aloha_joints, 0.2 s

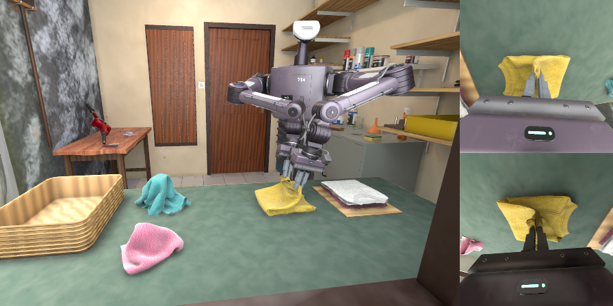R joints 82 -2 -102 91 -78 -32 143, 437 93 104, 40 3 -92, -60 76 -24, 4. L joints 95 43 -114 94 -55 6 1, 529 170 105, 10 -23 -97, 63 -74 24, 7. Torso joints 775. Base. Camera 1344 387 453, -81 -52 -27, -54 84 0
[1.650, 0.750, -1.997, 1.633, -0.954, 0.099, 0.025, 0.06, 1.435, -0.038, -1.782, 1.596, -1.362, -0.554, 2.495, 0.04, 0.775, 0.000, 0.000, 0.000]

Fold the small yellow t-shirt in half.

[1.602, 0.831, -2.003, 1.686, -0.854, 0.050, -0.017, 0.07, 1.406, -0.119, -1.837, 1.551, -1.387, -0.626, 2.560, 0.00, 0.775, 0.000, 0.000, 0.000]
